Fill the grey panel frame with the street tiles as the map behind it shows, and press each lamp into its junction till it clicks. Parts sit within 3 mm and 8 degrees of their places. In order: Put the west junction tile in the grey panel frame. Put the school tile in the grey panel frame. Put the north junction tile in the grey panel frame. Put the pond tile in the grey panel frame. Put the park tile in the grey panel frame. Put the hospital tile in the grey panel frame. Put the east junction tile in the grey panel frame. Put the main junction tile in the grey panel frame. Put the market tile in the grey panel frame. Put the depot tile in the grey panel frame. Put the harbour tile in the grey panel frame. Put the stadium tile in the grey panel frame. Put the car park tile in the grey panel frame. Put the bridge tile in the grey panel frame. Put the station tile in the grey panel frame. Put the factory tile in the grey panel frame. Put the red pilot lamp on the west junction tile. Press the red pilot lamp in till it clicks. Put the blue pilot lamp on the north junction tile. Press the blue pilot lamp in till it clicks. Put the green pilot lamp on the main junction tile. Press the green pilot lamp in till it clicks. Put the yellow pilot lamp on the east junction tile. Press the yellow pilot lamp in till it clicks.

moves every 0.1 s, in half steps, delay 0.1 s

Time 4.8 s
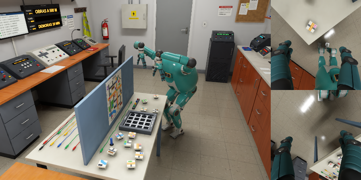C526 R517683790500600500553500415126t500425646i512574647m488574647e508640862 L555680689499600500447500585126t500575645i512426647m488426647e624638664

hold
R500496500 L500496500
R500488500e493502496 L500486500e495506493
R502476501e488500493 L502474501e492502491
R500466500e489488494 L500466500e492490494
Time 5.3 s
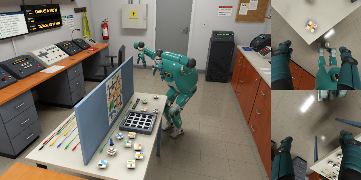C526 R518681790500600500553500415126t500425646i512574647m488574647e507641862 L555677689499600500447500585126t500575645i512426647m488426647e623638664

R500456500499500502500e494480492 L500456500499500502500e491482495
R502446501e495474491 L500446500e491476498
R502444501e495470491 L502444501e492472501
R500450500e498466493 L502452501e495468503
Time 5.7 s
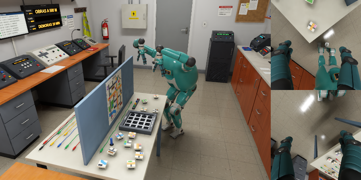C526 R518670790499600499553500415126t500425646i512574647m488574647e506637860 L555667689498600499447500585126t500575645i512426647m488426647e622635663

R500456500e501466496 L500456500e497466503
R500462500e503466497 L500460500e497466503
R500458500e503464497 L502458501e500466503
R502456501500500503500e504462498 L502456501499500502500e502462504
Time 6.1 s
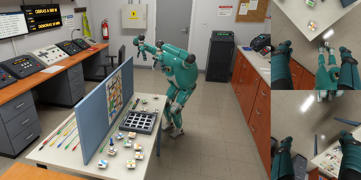C526 R518660790499600499553500415126t500425646i512574647m488574647e506629859 L555657689498600499447500585126t500575645i512426647m488426647e621628664

R502458501e506460499 L500456500e503460505
R502458501e507460501 L500456500e502460507
R500458500e509462502 L502458501e502462507
R500462500e507466501 L502462501e504464508
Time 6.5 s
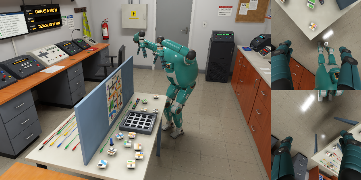C526 R518651790498600499553501415126t500425646i512574647m488574647e507621859 L555647689498600499447500585126t500575645i512426647m488426647e621619665

R502464501e509468502 L500464500e505464507
R502464501e510464503 L500462500e505462509
R500460500499500502500e512460504 L502462501499500502500e507460511
R500464500e513466503 L503466500e507464513
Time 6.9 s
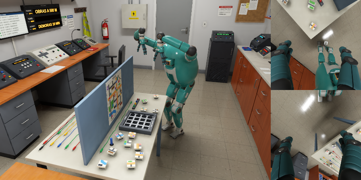C526 R518643790498600499553501415126t500425646i512574647m488574647e509613859 L556639690498600499447500585126t500575645i512426647m488426647e622611667

R500464500e516466503 L500466500500500500500e507464516
R498466499500500500500e520466501 L498464499e506460521
R498476499501500498500e520474501 L497478497501500498500e504468524
R497488497503500497500e517486498 L495492496503500497500e502482523
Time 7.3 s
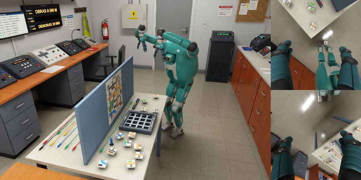C526 R518635790498600499553500415126t500425646i512574647m488574647e512606860 L556631690497600499447500585126t500575645i512426647m488426647e623603671

R495500496503500497500e508504494 L495504496503500497500e497498513
R495510496e498514493 L495512496e493508502
hold
hold
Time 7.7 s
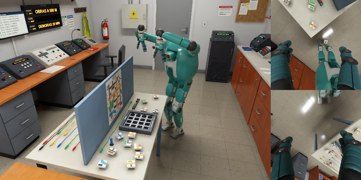C526 R517636789500600501553501415126t500425646i512574647m488574647e514605858 L555633689500600501447500585126t500575645i512426647m488426647e623602674

hold
hold
E496512
E487536
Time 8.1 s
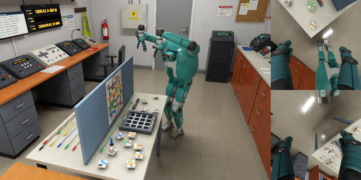C526 R518635790499600500553501415126t500425646i512574647m488574647e514605858 L555632689499600500447500585126t500575645i512426647m488426647e623602674

E478563
E473576
E477567
hold
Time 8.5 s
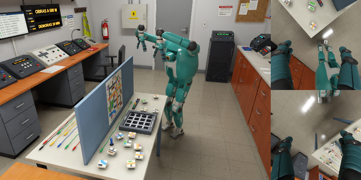C526 R517635790499600500553501415126t500425646i512574647m488574647e514605858 L555632689499600500447500585126t500575645i512426647m488426647e623602673

hold
hold
hold
hold
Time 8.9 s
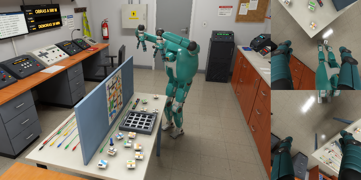C526 R517635790499600500553501415126t500425646i512574647m488574647e514605858 L555632689499600500447500585126t500575645i512426647m488426647e623602674

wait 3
R498500499498500499500
R498502496496502500500
R496504491493502500500
R495506485490504501500
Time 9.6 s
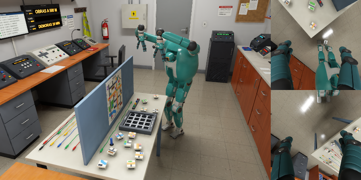C526 R517635789500600498553499415126t500425646i512574647m488574647e514606859 L555632689499600500447500585126t500575645i512426647m488426647e623602673

R492508479486504503500
R490508475483504504500
R488510471481506504500
R485510467476508504500
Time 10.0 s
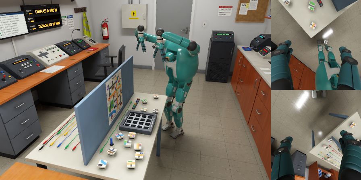C526 R515637784498599488550491414126t500425646i512574647m488574647e514607860 L555632689499600500447500585126t500575645i512426647m488426647e623602673

R484508462473508505500
R482506458471506505500
R478504456468506506500
R477500455465508506500
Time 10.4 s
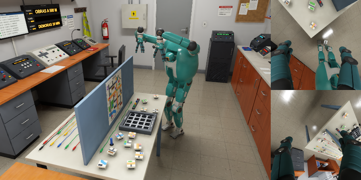C526 R511639775493595469546475415126t500425646i512574647m488574647e513611862 L555632689499600500447500585126t500575645i512426647m488426647e623602674

R477494455464508508500
R475490453461506509500
R475484453459504509500e503518525
R477478455456504510500e505518527
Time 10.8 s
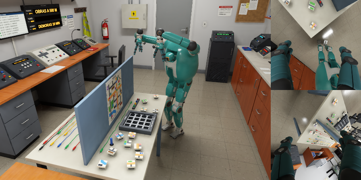C526 R506637764486582445544455422126t500425646i512574647m488574647e513616866 L555632689499600500447500585126t500575645i512426647m488426647e623602673

R479470458453502511500e506522528
R483460463452500512500e508524529
R487458468451498514500e508526529
R491452473450496516500e508526529
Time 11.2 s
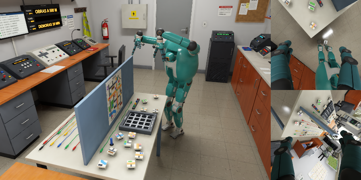C526 R502629755480557421548435441126t500425646i512574647m488574647e514620871 L555632689499600500447500585126t500575645i512426647m488426647e623601674

R498446480450492516500e508524529
R507438488449490520500e511522528
R513436494451488528500e511520528
R522436499456484541500e511516524
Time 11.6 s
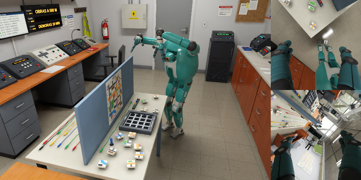C526 R502616751480522405560426470126t500425646i512574647m488574647e516625877 L555632689499600500447500585126t500575645i512426647m488426647e623602673

R527450503463482552500e509516520
R534460502471484562500e508510514
R539478501478484564500e505508510
R547490504485482566500e505506508
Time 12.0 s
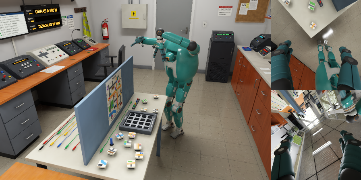C526 R509606751490491401588452496126t500425646i512574647m488574647e518628882 L555632689499600500447500585126t500575645i512426647m488426647e623602673

R554506504489482566500
R562518506491478567500e503504507
R568532508493476567500e503502507
R579552514499470573500e505502508
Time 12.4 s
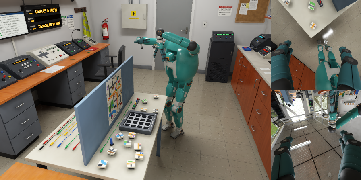C526 R521607752510482402599497511126t500425646i512574647m488574647e519629883 L555632689499600500447500585126t500575645i512426647m488426647e623602674

R576562517500470571500e503502507
R570574520505470567500e503502507
R567586525509468565500e503502507
R561594534512466564500e505498508
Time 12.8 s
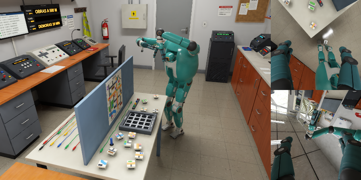C526 R538622756538497408583545533126t500425646i512574647m488574647e520630885 L555632689499600500447500585126t500575645i512426647m488426647e623602673

R555604540513464562500e503498507
R547610546517464560500e504498505
R535610553519464559500e504498505
R522610559521464556500e504496505
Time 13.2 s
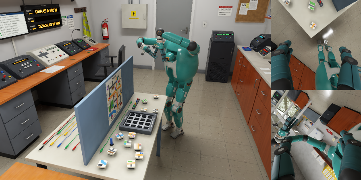C526 R549645766556528422544571556126t500425646i512574647m488574647e521630886 L555632689499600500447500585126t500575645i512426647m488426647e623602673

R511610561524466553500e502498504
R498602563524468553500e503496507
R487596565525470551500e503498507
R477588566527472548500e501498506
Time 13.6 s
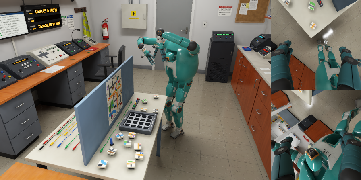C526 R551669780555561443499568573126t500425646i512574647m488574647e522630888 L555632689499600500447500585126t500575645i512426647m488426647e623602673

R470580566526476545500e502498504
R465570563526478542500e503498507
R462560561525480539500e502498504
R459550557524480537500e502498504
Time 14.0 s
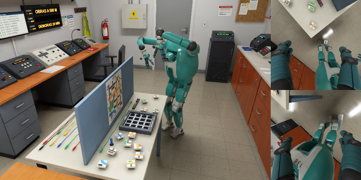C526 R544686795539585465466548581126t500425646i512574647m488574647e522629889 L555632689499600500447500585126t500575645i512426647m488426647e623602673

R459544554522484533500e502500504
R457534549521486530500e502500504
R461528547521488527500e502502501
R464518539517490525500
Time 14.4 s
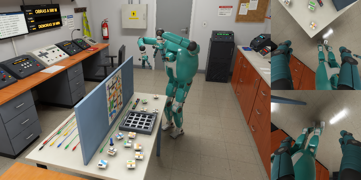C526 R534695807521596484447525581126t500425646i512574647m488574647e523629890 L555632689499600500447500585126t500575645i512426647m488426647e623602673

R468518536515492521500
R469512530514492518500
R475508525512494515500
R481506519509496513500
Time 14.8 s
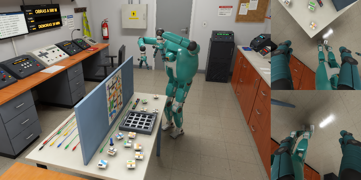C526 R527698814506600495440507580126t500425646i512574647m488574647e524629891 L555632689499600500447500585126t500575645i512426647m488426647e623602674

R486504515506496509500
R490502508505498508500
R493500503
R499500502
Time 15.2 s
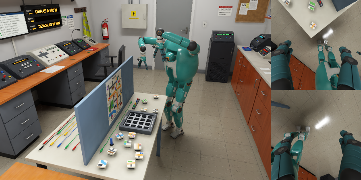C526 R524699817500600500438500579126t500425646i512574647m488574647e524628891 L555632689499600500447500585126t500575645i512426647m488426647e623601674

hold
R500500500
hold
L506510502t500493500i500507500m500507500
L519532503t500488500i500512500m500512500e528496489
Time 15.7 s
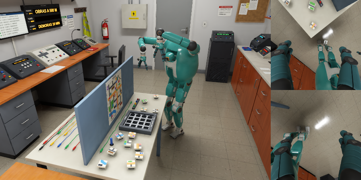C526 R524699817500600500438500579126t500425646i512574647m488574647e524628891 L555632689499600500447500585126t500575645i512426647m488426647e623601674

L536560506t500488500i500512500m500512500e551492483
L556588509501500498500t500490500i500511500m500511500e564508477
L568604512t500493500i500511500m500511500e571526474
L571612511t500495500i500511500m500511500
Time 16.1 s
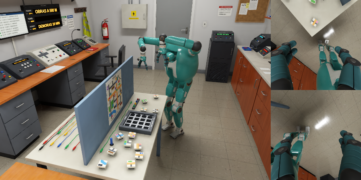C526 R524699817500600500438500579126t500425646i512574647m488574647e524629891 L564647691500600500447500585103t500561646i512441647m488441647e633602670

L571614511t500495500i500511500m500511500
L571614511t500494500i500511500m500511500
L571614511t500493500i500504500m500504500
L571614511t500492500i500504500m500504500
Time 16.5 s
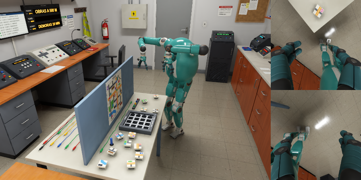C526 R524699817500600500438500579126t500425646i512574647m488574647e524628891 L579672693500600500447500585083t500554646i512454647m488454647e647610665

L571612511t500491500i500504500m500504500
L570610513t500501500i500502500m500502500
L564602512t500486499i500514499m500514499
L551580509t500498500i500501500m500501500
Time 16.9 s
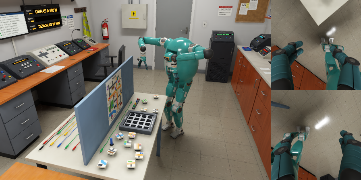C526 R524699817500600500438500579126t500425646i512574647m488574647e524628891 L594696696500600500447500585074t500548646i512457647m488457647e658617664

L533552504t500497500
L515522502t500502500i500495500m500495500
L503506502
hold
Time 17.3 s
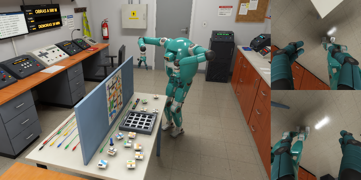C526 R524699817500600500438500579126t500425646i512574647m488574647e524628891 L600705696500600500447500585068t500543646i512459647m488459647e663621664

hold
B501499501
B505496503
B512492506
B520487509
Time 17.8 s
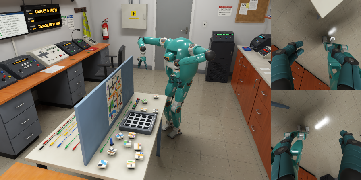C526 R523699817500600500438500578126t500425646i512574647m488574647e522628891 L600705697500600500447500585068t500543646i512458647m488458647e662622664

L494500498499500497500 B527482513
B534478517
B540475520
B545471522
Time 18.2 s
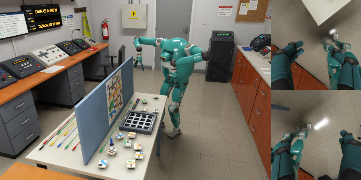C526 R509699813500600500435500576126t500425646i512574647m488574647e506628887 L590705696501600500444500583068t500543646i512458647m488458647e654622666

B549468524
B552466526
B554465527
B556465527
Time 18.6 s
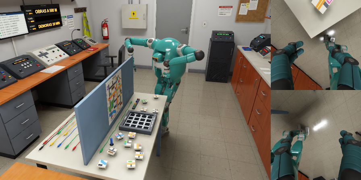C526 R484699805500600500430500571126t500425646i512574647m488574647e475628878 L573705694501600500438500578068t500543646i512458647m488458647e638622668

B557464528
B556464528
B554465527
B552467525
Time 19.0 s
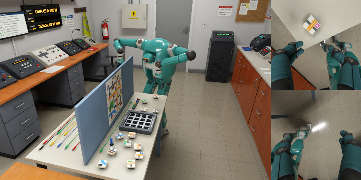C526 R455699792500600500424500565126t500425646i512574647m488574647e440628865 L553705689501600500432500573068t500543646i512458647m488458647e620622669

B548469524
B544472522
B539475519
B533479516
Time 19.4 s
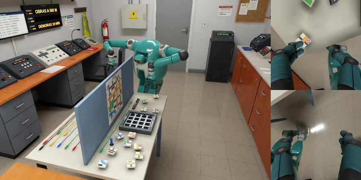C526 R430699780500600500420500559126t500425646i512574647m488574647e411628851 L536705684501600500426500568068t500543646i512458647m488458647e605622669

B526483513
B519487510
B512492506
hold
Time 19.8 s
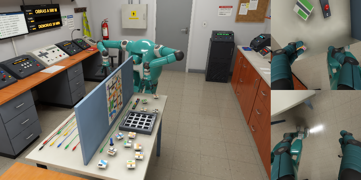C526 R417699772500600500417500556126t500425646i512574647m488574647e395628843 L526705680501600500424500565068t500543646i512458647m488458647e596622668

B500499502
B499497504
B499494507
B499492510
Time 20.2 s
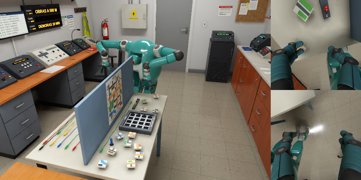C526 R416699771500600500417500555126t500425646i512574647m488574647e392628841 L526705680501600500423500564068t500543646i512458647m488458647e595622669

B499489512
B499487515
B499485518
B499483521
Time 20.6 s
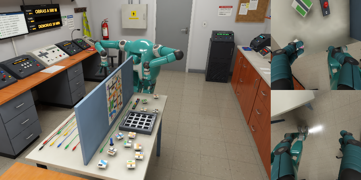C526 R413699770500600500415500552126t500425646i512574647m488574647e387628840 L527705684501600500421500561068t500543646i512458647m488458647e596622675

B499480523
B498478526
B498477529
B498475531
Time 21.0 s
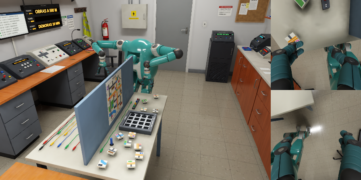C526 R408699769500600500411500546126t500425646i512574647m488574647e378628836 L527705690501600500417500556068t500543646i512458647m488458647e598622686

B498473532
B497471534
B497470537
B497468539
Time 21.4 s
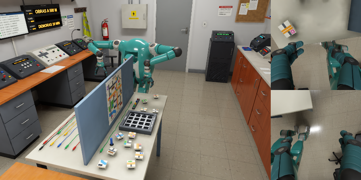C526 R402699766500600500407500537126t500425646i512574647m488574647e365628830 L528705699501600500412500547068t500543646i512458647m488458647e598622702

B498467541
B498465542
B497464544
B497463545
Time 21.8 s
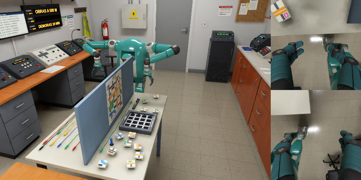C526 R395699762500600500403500526126t500425646i512574647m488574647e351628821 L528705711500600500407500536068t500543646i512458647m488458647e598622722

B497462546
B497461547
B497460548
B498460548
